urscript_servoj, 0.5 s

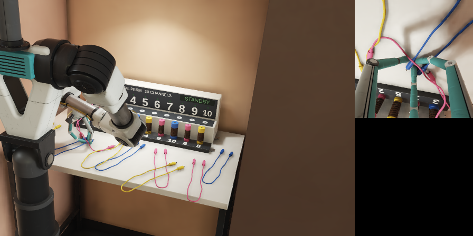R joints 38 8 -73 99 25 -107 10, 486 54 11, 22 -15 -96, 45 89 -4, 18, tips 0 -18 199, 9 6 196, -14 8 199. Torso joints 494. Base. Camera -886 -646 864, 88 19 -43, 25 -97 8
servoj([0.6663, 0.1346, -1.2693, 1.7245, 0.4281, -1.8682, 0.1726])
rq_move(229)
set_thumb([0.000, -0.018, 0.199])
set_index([0.009, 0.006, 0.196])
set_middle([-0.014, 0.008, 0.199])
set_torso([0.494])
set_base([0.000, 0.000, 0.0000])

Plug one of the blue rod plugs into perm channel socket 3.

servoj([0.6580, 0.1412, -1.2789, 1.7017, 0.4218, -1.8324, 0.1694])
rq_move(240)
set_thumb([0.000, -0.015, 0.200])
set_index([0.008, 0.005, 0.200])
set_middle([-0.007, 0.005, 0.200])
set_torso([0.493])
set_base([0.000, 0.000, 0.0001])
